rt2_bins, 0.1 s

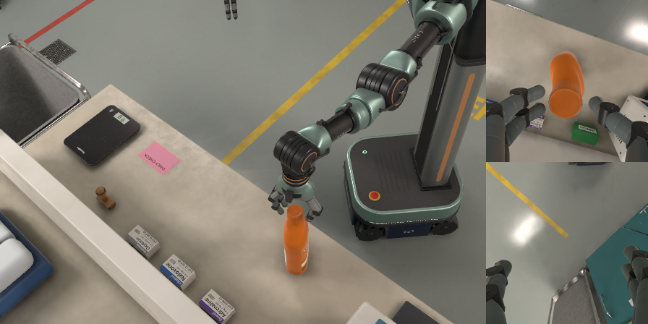R 657 -237 182, 0 0 -100, 0 100 0, 126, tips 0 -75 146, 12 74 147, -12 74 147. L 519 690 255, 2 -2 -100, -87 50 -3, 50, tips 0 34 145, 12 -33 147, -12 -33 147. Camera 562 1378 1378, 5 -60 -80, -99 4 -10

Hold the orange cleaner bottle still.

0 128 128 128 128 128 128 0 128 128 128 128 128 128 128 128 128 128 128 128 128 128 128 149 128 128 128 128 128 128 128 128 128
